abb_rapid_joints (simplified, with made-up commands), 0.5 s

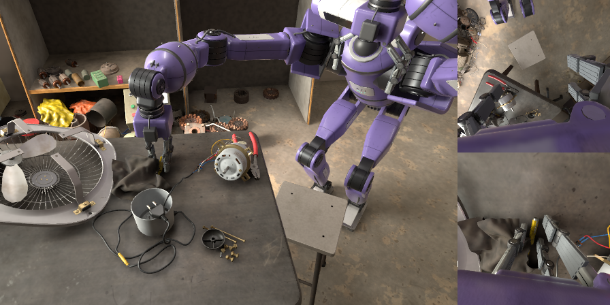R joints 133 68 -74 57 93 -99 -19, 804 -313 744, 0 0 -100, -61 79 0, 28. L joints 168 71 -69 106 -48 115 -97, 479 92 1006, 0 0 -100, 0 100 0, 128. Torso joints 107. Camera 1259 302 1433, -58 -46 -67, -62 78 0
T_ROB_R: MoveAbsJ [132.6,68.3,-73.5,56.6,92.5,-98.9,-18.7], v10, fine, tool0;
T_ROB_R: g_MoveTo 28.1;
T_ROB_L: MoveAbsJ [167.8,71.3,-68.7,105.8,-48.0,115.2,-97.2], v10, fine, tool0;
T_ROB_L: g_MoveTo 128.0;
Set_torso [106.9];

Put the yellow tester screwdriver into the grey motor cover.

T_ROB_R: MoveAbsJ [132.6,68.5,-73.5,56.9,92.5,-98.9,-18.7], v10, fine, tool0;
T_ROB_R: g_MoveTo 0.0;
